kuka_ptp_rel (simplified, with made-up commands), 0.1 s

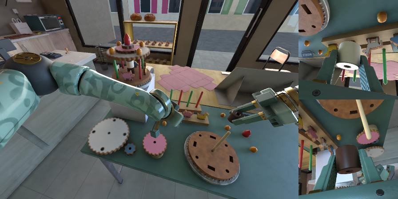R joints 85 89 -71 119 142 -77 -26, 416 -313 235, 20 61 -77, -95 31 0, 37. L joints 109 7 -110 106 71 -55 82, 476 -119 160, 41 -49 -77, 76 65 0, 36. Torso joints 293. Base. Head 0 41. Camera 168 0 536, 75 0 -66, 0 -100 0

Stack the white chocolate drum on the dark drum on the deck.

R: PTP_REL {A1 -0.18, A2 0.37, A3 0.17, A4 1.52, A5 0.32, A6 -0.41, A7 -0.27}
R: GRIP(34.0)
L: PTP_REL {A1 -0.02, A2 -0.02, A3 -0.01, A4 -0.08, A5 0.03, A6 0.05, A7 -0.08}
L: GRIP(34.0)
